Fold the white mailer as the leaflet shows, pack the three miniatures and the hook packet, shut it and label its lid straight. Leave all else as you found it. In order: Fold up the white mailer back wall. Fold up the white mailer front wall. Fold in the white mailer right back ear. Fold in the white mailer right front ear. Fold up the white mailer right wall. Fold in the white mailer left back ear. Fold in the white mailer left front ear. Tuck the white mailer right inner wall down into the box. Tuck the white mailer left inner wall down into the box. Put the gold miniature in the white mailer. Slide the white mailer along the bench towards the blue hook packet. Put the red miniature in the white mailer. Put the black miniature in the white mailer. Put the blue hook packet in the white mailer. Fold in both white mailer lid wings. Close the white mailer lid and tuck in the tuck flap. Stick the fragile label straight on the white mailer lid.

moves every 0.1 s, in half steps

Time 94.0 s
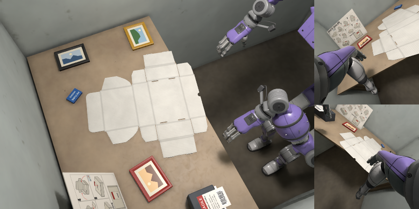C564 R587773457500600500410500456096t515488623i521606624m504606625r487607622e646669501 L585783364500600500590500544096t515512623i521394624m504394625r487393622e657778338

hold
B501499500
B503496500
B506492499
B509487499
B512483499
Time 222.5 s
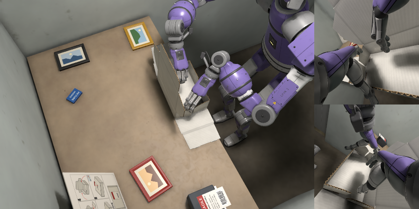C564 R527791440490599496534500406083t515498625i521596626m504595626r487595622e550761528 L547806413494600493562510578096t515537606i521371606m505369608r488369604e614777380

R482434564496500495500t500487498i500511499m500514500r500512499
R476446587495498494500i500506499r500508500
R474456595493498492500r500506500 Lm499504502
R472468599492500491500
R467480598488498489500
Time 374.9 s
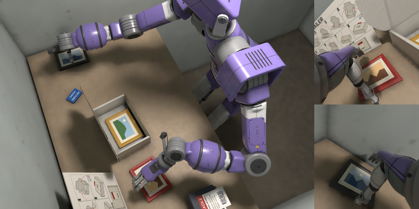C564 R389806479499600502462498593096t515476616i521617617m504618618r487619614e473754473 L495805323499600499584502555096t515529613i521378613m504377614r487376610e591765326

R500522497t500494496i500505496m500505496r500505496 L497524500
R501542498t500495497 L496544502
R500548500t500497498i500504498 L499546502
R500540500 L499538502
R500532500 L500534500
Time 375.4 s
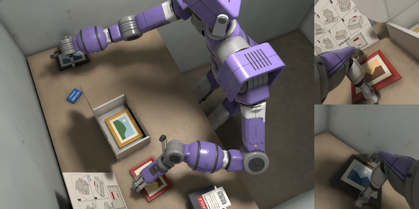C564 R389815479499600502462498593096t515471613i521623613m504623614r487624611e472753469 L494815323499600499584501555096t515529613i521378613m504377614r487376610e591768329

R500526500 L500528500
L500514500
hold
R500500500
R500502500
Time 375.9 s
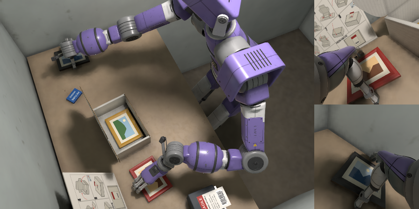C564 R389818479499600502462498593096t515471613i521623613m504623614r487624610e472751468 L495819323499600499584502555096t515529613i521378613m504377614r487376610e591770331

hold
hold
Rt500501501i500496503m500498502r500497502 Lt500497501i500503502m500502502r500503502
Rt500506504i500490507m500492506r500491506 Lt500493504i500508506m500508506r500508506
Rt500511507i500486509m500489508r500488508 Lt500489507i500512508m500512508r500512508
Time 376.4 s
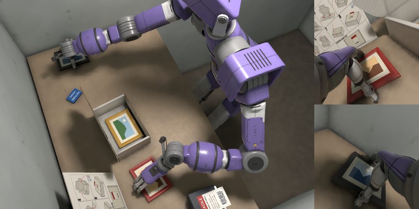C564 R389818479499600502462498593096t515474615i521617618m504618618r487618615e472751467 L495819323499600499584502555096t515525615i521383617m504382618r487381614e591770331

Rt500510506i500486508m500488508r500489508 Lt500492505i500512508m500512508r500512508
Ri500495503m500488506r500489505 Li500510506m500512506r500512506
Rt501502501i500494502m500501499r500495502 Lt500501500i500504501m500499499r500501500
Rt500507501i500491502m500501497r500498501 Lt500496501i500506501m500498497r500501500
Rt500515504i500488503m500499498r500499500 Lt500486504i500508501m500499497
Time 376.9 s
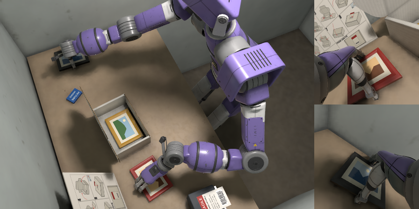C564 R389818479499600502462498593096t516479618i521611621m504612621r487611620e472751467 L495818323498600499584502555096t515522618i521389621m504388621r487389619e591769331

Rt499514504m500496500r500498501 Lt500485504m500504500r500502501
Rt499517505i500483506m500491503r500496501 Lt499484505i500514506m500509504r500503501
Lt499485504i499516506m500510504r500505502
Rt498516504i500482506m500492503 Lm500509503
Rm500493502
R500500500 L500502500t498484504i500515505m500507502r501505501
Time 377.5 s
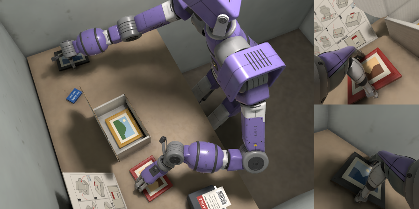C564 R389818479499600502462497593096t516480619i521611622m504611623r487610620e472751467 L495818323498600499584502555096t516519619i521389622m504389623r487389620e591769331

R500490500 L500490500
R502474501 L500476500
R508454496498492499500 L504452498
R518440489500486500500e529542551 L511434498
R536444479500474500500e539550561 L527424500499502502500
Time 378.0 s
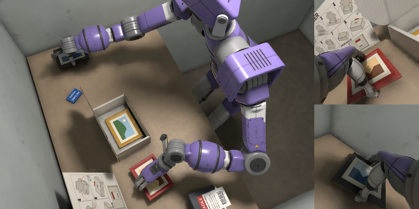C564 R390811478499600502459498591096t516481619i521612622m504611623r487611620e476758475 L495811323499600499584502555096t516519619i521388622m504389623r488389619e592766328

R554460468500460500500e552554564 L544420501498502503500
R566470462500452500500e558550563 L533430522498502503500
R569474461502452501500t497515504r501496501e553538559 L499452554499502502500
R567480460502452501500e547530557 L468474573500502500500t496484503m501508501
R565480459500450500500 L448488581500502500500
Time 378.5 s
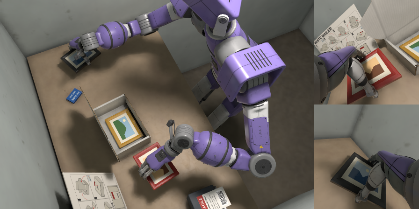C564 R408801467496600502424495565096t515480619i521611622m504611623r488611620e490770492 L499793332496600497585505553096t516519619i521388622m504389623r488389619e592764326

R565478459501450498500 L442496581500502500500
R567474460501452498500 L441496583500502500500
R567476460500452500500 L440498585501504498500
R564478461500452500500 L439500582e414524546
R550484470500462500500 L440500577e419518545
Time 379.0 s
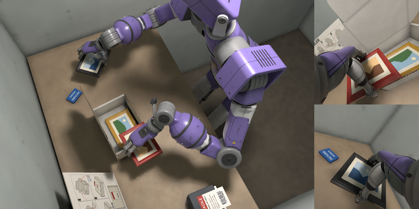C564 R424795457494600502404494528096t515480619i521611622m504610623r488610620e500772504 L484793353497600498586504551096t515518619i521388621m504389623r488389619e567776338

R521492488 L444498568
R502498497500496497500 L445500564
R498498499 L441500563502502501500t497486504i499514505r500507502
L442502561
L443500560
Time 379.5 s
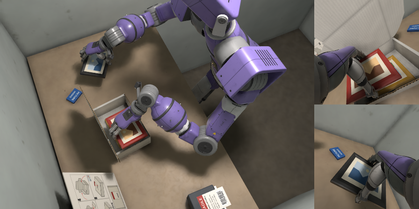C564 R429794455495600501402495517096t515480619i521611622m504610623r488610620e501771506 L468793372497600498586504551096t515519619i521388622m504389623r488389619e549778351

L458498543499502502500
L484498518t499483504i500512504m500506501r500505502
L498500503
hold
Lr500508502
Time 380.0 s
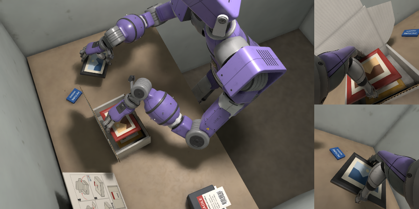C564 R429793455495600501402495517096t515480619i521611622m504610623r488610620e501771506 L461793379496600498587504550096t515519620i521388622m504389623r487389620e543777356

hold
Ri499484505m501493501 L500504500
L501524498
L501544498500498500500e517506498
L501556498e520508497
L500554500
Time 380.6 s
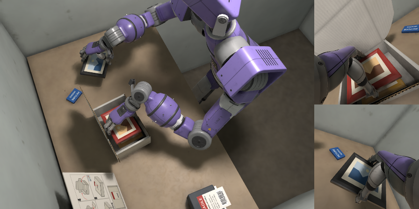C564 R429793455495600501402495517096t515480619i521611622m505610623r488610620e501771506 L461802379496600498586504551096t516519620i521388622m504389623r487390620e546778356

L502554501
L500548500t496485503i499513504m501507501r501508503
L500538500
L500524500
L502512501r500511503
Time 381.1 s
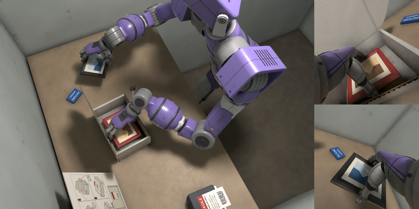C564 R429794455495600501402495517096t515480619i521611622m505610623r488610620e501771506 L461813379496600498586504551096t515519620i521388621m504389623r487389620e550781357

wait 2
Li500512504r501510503
Lt499493502i500506502m500503501r500505502
Lt500501500i499500500m500499500r500499500
Rt499515503r500495502 Lt500501499i500499499m500499499r500499499
Lt500502499i500499499m500499499r500499499
Lt500502498i500498498m500498498r500498498
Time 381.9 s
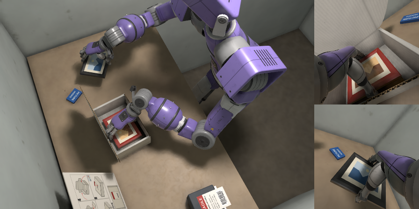C564 R429794455495600501402495517096t516481619i521612622m505611623r488611620e501771506 L461814379496600498586504551096t516521619i521386620m504387622r487387619e550781357

Lt501503498i500497498m500497498r500497498
Rr500493502 L500500500t498505497i500494496m500495496r500493495
Lt499502498i500497497m500496497r500495496
Li500499499
Rt496513503
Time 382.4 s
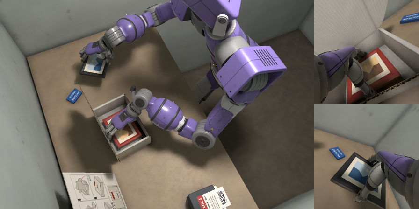C564 R429794455495600501402495517096t516481619i521612622m505611623r488611620e501771506 L461814379496600498586504551096t515524616i521381616m504383619r487381614e550781357

Lm500497499
Lt500501500
Lt501501500m500497499
Lt500501500m500496498
hold
L498492499
L500480500
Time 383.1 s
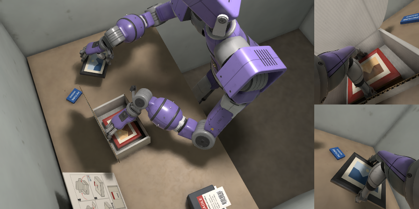C564 R429794455495600501402495517096t515481619i521612622m505611623r488610620e501771506 L461814379496600498586504551096t515523616i521382617m504383618r487381614e550781357

L500460500m500496498
L500440500t500502499m500496499
L500424500e473482490
L500420500
L518438479498512499500t500503498
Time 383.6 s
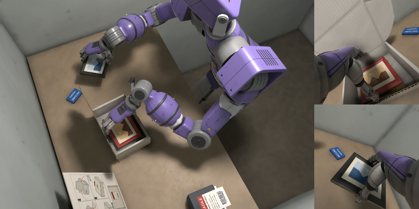C564 R429794455495600501402495517096t515481619i521612622m505611623r488610620e501771506 L462795379495600498587505549096t515525616i521382617m504379617r487381614e545777356

L547470447500528500500t500501500m500499500
L565492426500538500500t500499500m500502501
L571496421500542500500m500503501
R511498476500492500500 L570496422501542498500
R530498440500480500500 L567494423501544498500e604444408
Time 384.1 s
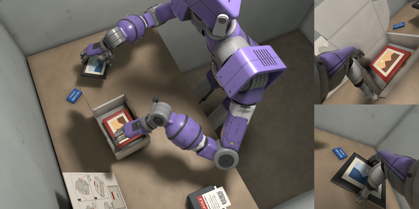C564 R431793451495600501401495512096t515481619i521612622m505611623r488610620e501771505 L479792359495600499599505515096t515524616i521382617m504381618r487381614e566772334

R544498413500474500500 L563490425500546500500
R548498406500472500500 L558486431500546500500
R545498409500470500500e490510463 L552484437501548498500
R546498412500470500500e490508460 L549486437501548498500
R544498413498472499500e492510454 L548486436503546500500
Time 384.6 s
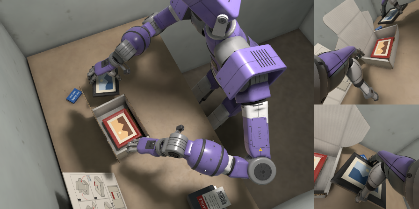C564 R442793428495600500401495488096t515481619i521612622m505611623r488610620e499775495 L493789343495600500596505474096t515524616i521382617m504381618r487381614e589751315

R545498409500472497500t496513503m500492502r501493502e493510450 L548484436503546500500
R545498409500472500500e492508447 L547484437501544498500
R544498408500472500500e492508444 L548484436500546500500
R540500413498476499500e493506442 L549486437501546498500
R532498417498482499500 L548484439501548498500
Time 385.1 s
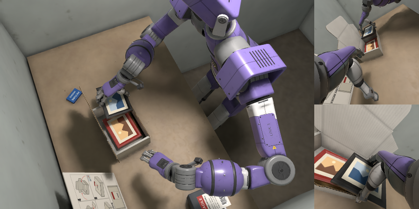C564 R455793401496600499408495461096t515480619i521611622m504610623r488610620e496777479 L507783324496600503573505432096t515524616i521382617m504381618r487381614e597736311

R528500419498486499500 L533488455500536500500
R528502419500486500500 L516496479500516500500
R527502420500486500500
R524500421498488499500
R519498442498492499500 L500500500
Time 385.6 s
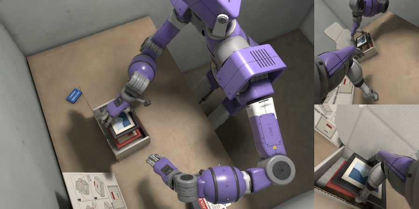C564 R461794379497600498413496450096t515480619i521611622m504610623r488610620e496777462 L510782320496600504565505424096t515524616i521382617m504381618r487381614e597735310

R509498474
hold
hold
hold
R500502500
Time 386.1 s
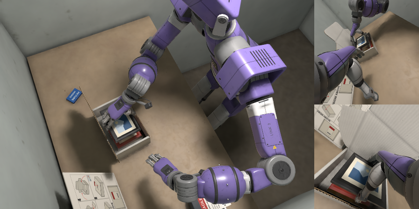C564 R462794377497600498414496450096t514480619i521611622m504610623r488610620e496777459 L510782320496600504565505424096t515524616i521382617m504381618r487381614e597735310

R498518499
R496536499t498513503i499484505
R497548500e506508515
R500548500
R500544500
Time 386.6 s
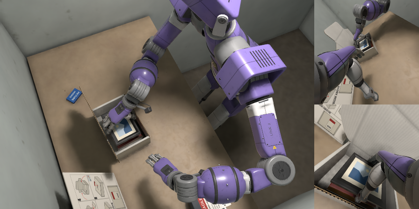C564 R462803377497600498414496450096t515480619i521611622m504610623r488610620e498779461 L510783320497600504565505424096t515524616i521382617m504381618r487381614e597735310

R500538500
R499532502
R499522502
R500512500
hold
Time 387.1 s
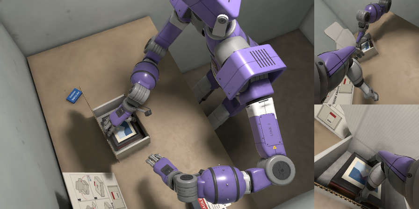C564 R461811377497600498414496450096t515480619i521611622m504610623r488610620e501780463 L510782320496600504565505424096t515524616i521382617m504381618r487381614e597735310

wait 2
Rt497507502i500492503m500496501r500497501
Rt499500500i500499500m500500501r500501500
Rt500499499i500501499m500501499r500501499
Rt500498499i500501499m500501499r500501499
Rt500498499i500502499m500502498r500502498
Rt500498498i500503498m500503498r500503498
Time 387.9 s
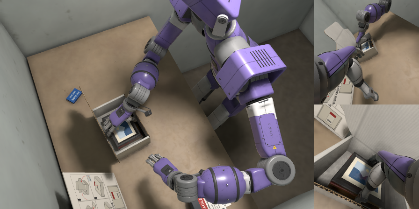C564 R461811377497600498414496450096t515478618i521613621m504612623r488612619e501780463 L510782320496600504565505424096t515524616i521382617m504381618r487381614e597735310

Rt500495496i500507495m500506495r500507495
Rt499497497i500505496m500505496
Rt500500499i500502498
Rt501500500m500504498r500501500
Rt503500500m500505498
Rt500500501
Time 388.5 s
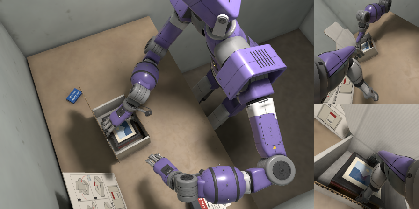C564 R462811377497600498414496450096t515476616i521618616m504616619r487619614e501780463 L510782320496600504565505424096t515524616i521382617m504381618r487381614e597735310

Rt500500501m500505498
Rt499500500
Rm500505498
R500490500t499499499
R500472500
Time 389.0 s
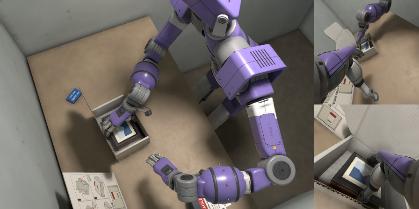C564 R462810377497600498414496450096t515477616i521618616m504618618r487619615e500780463 L510782320496600504565505424096t515524616i521382617m504381618r487381614e597735310

R498442499m499504499
R498412499t500498499
R492418521500498500500e460474507
R478460563500494500500e463480560
R467490595502490501500t500501500m500498500e478490596
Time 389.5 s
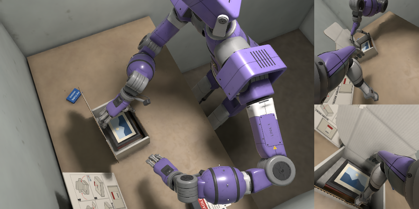C564 R459793383496600497415495448096t515475616i521618616m503622617r488619615e494776466 L510782319496600504565505424096t515524616i521382617m504381618r487381614e597735310

R465498604500488500500t500501500m501497501
R464498603500488500500m501497501
R460500600500486500500
R459502599500484500500
R456500599500484500500
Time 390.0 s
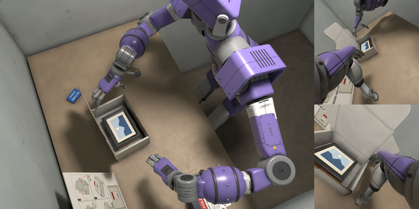C564 R450793408496600497421494439096t515476616i521618616m504619618r487619615e493771496 L510782320496600504565505424096t515524616i521382617m504381618r487381614e597735310

R454500595501484498500
R453502597501484498500
R454502595500484500500
R456502597500482500500
R446506582500482500500
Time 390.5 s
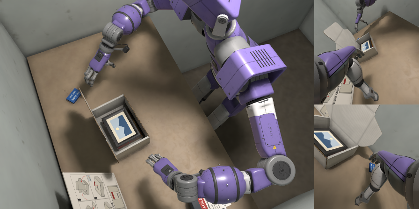C564 R437793437496600496433495426096t515476616i521618616m504619618r487619615e496756519 L510782320496600504565505424096t515524616i521382617m504381618r487381614e597735310

R432512554501482498500
R426518510501484498500
R423524463501488498500
R427526434504490498500
R427526424506490499500
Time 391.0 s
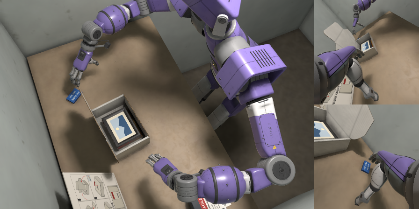C564 R417799437499600497444497417096t515476616i521618616m504619618r487619615e486757507 L510782320497600504565505424096t515524616i521382617m504381618r487381614e597735310

R426526422504490501500
R428528422503490500500
R445520439502492501500
R477508471
hold
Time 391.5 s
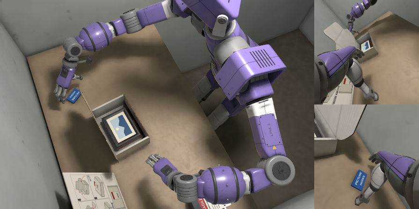C564 R402804421500600499451499413096t515476616i521618616m504619618r488619615e475755482 L510783319497600504565505424096t515524616i521382617m504381618r487381614e597735310

hold
hold
R498512499t500504503i500494504m500494504r500493504
R498524499500502500500t500510507i500489507m500489507r500487507
R501530498t500510506i500488507m500488506r500487506
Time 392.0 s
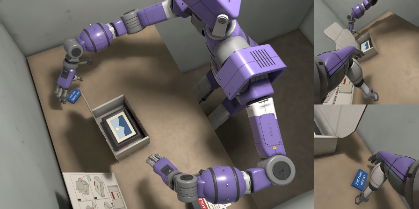C564 R402807421499600499450499413096t515480619i521613620m504613622r488612619e475756481 L510782320496600504565505424096t515524616i521382617m504381618r487381614e597735310

R501528498500502500500t500508504i500488505m500488503r500489503
R501528498t500507502i500494502m500495501r500496501
R501528498t500505502m500496501r500497500
R501530498500502500500i500499500r500499500
R500530500
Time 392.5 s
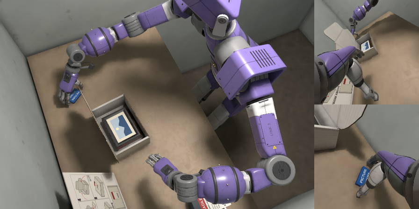C564 R402815421500600499449499414096t515491624i521602625m504602625r488602622e476758479 L510782320496600504565505424096t515524616i521382617m504381618r487381614e597735310

R500520500t500502501i500499501
hold
hold
hold
Rt500502500m500498500r500497500
Rt500507500i500494500m500492500r500492500
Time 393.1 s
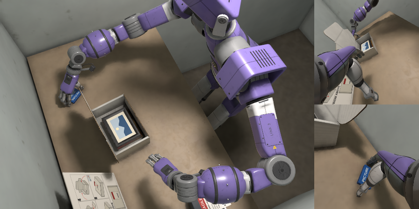C564 R402817421499600499448499414094t515493624i521602626m504601626r488601622e477758478 L510782320496600504565505424096t515524616i521382617m504381618r487381614e597735310

Rt500510500i500491500m500489500r500488500
Rt500508499i500491499m500489500r500488500
Rt500508499i500491499m500488500r500488500
Rt500510500i500489500m500489500r500495500
Rt500504500i500499500m500500499r500499500
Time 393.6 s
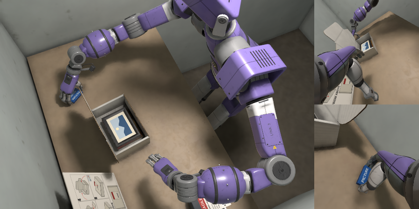C564 R402817421499600499448499414067t515504624i521586625m504586626r488585622e477758478 L510782320496600504565505424096t515524616i521382617m504381618r487381614e597735310

Rt500512500i500498500m500500499r500498500
Rt500521499i500493500m500498499r500497500
Rt500522499i500490500m500495500
Rt500523498i500487500m500491500
hold
Rt500523498m500492499
Rr500496500
hold
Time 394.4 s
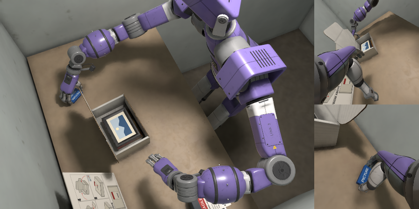C564 R402817421500600499448499414065t516506625i521586626m504586625r487586622e477758478 L510782320496600504565505424096t515524616i521382617m504381618r487381614e597735310

R500498500
R500488500
R500472503
R510446513
R525430526500502500500
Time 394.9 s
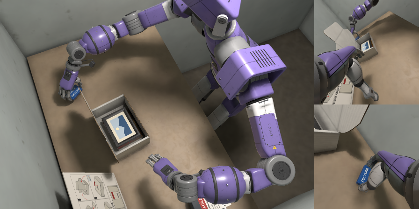C564 R404808423499600499448499414065t516506625i521586626m504586625r487586622e477758482 L510782320496600504565505424096t515524616i521382617m504381618r487381614e597735310

R545442546499506502500e524498592
R562460564497508500500
R572468574496510499500
R574468575497510500500
R578468570497508500500
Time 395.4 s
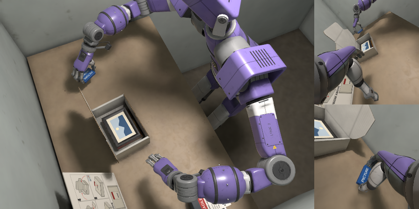C564 R419798438497600497442496419065t516506625i521586626m504586625r487586622e488756510 L510782320496600504565505424096t515524616i521382617m504381618r487381614e597735310

R579470554497506500500
R573480502498500499500t499523498r501496500
R568488448500492497500
R559494414500488497500
R550496405501488498500
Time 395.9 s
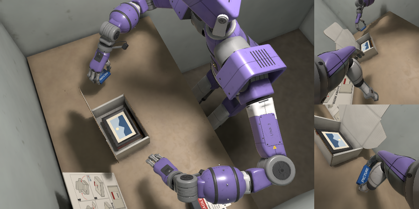C564 R440793432497600496445495417065t515506625i521586626m504586625r488586622e494755518 L510782320497600504565505424096t515524616i521382617m504381618r487381614e597735310

R546498407501488498500
R548498401501488498500
R546500402500488500500
R546500402500488500500
R542500407500490500500
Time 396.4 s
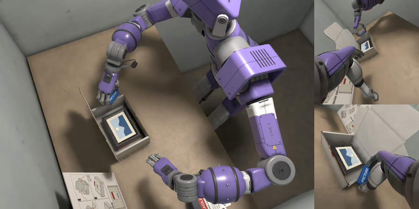C564 R452793405498600497454496411065t515506625i521586626m504586625r488586622e488765498 L510782320497600504565505424096t515524616i521382617m504381618r487381614e597735310

R534500413500492500500
R532500414
R529500414498496499500
R528500416498494499500
R526502425
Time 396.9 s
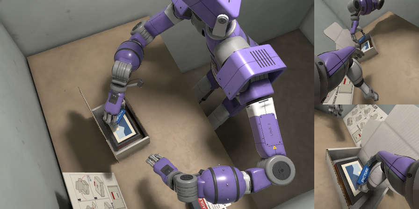C564 R460793384499600497458497409065t515506625i521586626m504586625r488586622e486769476 L510782320497600504565505424096t515524616i521382617m504381618r487381614e597735310

R516500452499498502500
R506500485
hold
R499500502500500500500
hold
